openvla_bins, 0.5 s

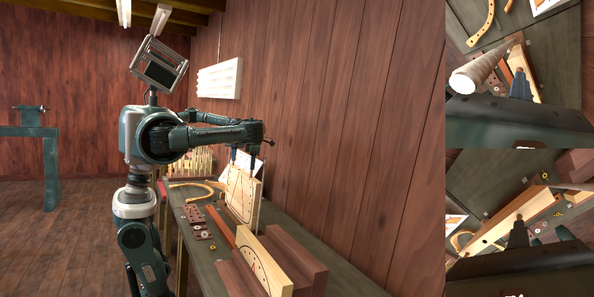R 148 94 1210, -8 98 21, -7 20 -98, 0. L 63 61 1422, -7 98 20, 97 11 -22, 0. Base. Camera 653, 8 -98 -19

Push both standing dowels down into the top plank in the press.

126 144 130 128 128 128 0 131 120 126 128 128 128 0 128 128 128
